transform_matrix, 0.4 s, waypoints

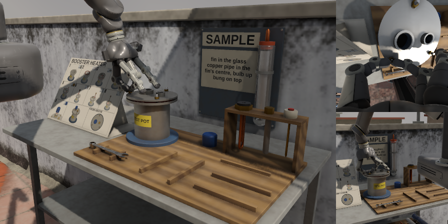R 593 281 184, 14 -20 -97, -2 -98 20, 6, tips 0 -16 158, 30 115 165, 0 13 161, -30 114 165. Base. Camera -30 -565 385, 67 70 -26, 72 -69 0
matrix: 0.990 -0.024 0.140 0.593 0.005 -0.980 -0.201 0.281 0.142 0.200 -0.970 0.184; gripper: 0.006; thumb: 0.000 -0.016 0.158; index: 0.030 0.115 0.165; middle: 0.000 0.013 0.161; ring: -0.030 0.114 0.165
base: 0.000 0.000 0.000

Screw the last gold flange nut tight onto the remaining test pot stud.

matrix: 0.654 -0.747 0.114 0.592 -0.729 -0.664 -0.166 0.281 0.200 0.025 -0.979 0.183; gripper: 0.000; thumb: 0.000 -0.007 0.153; index: 0.030 0.112 0.166; middle: 0.000 -0.002 0.153; ring: -0.030 0.112 0.167
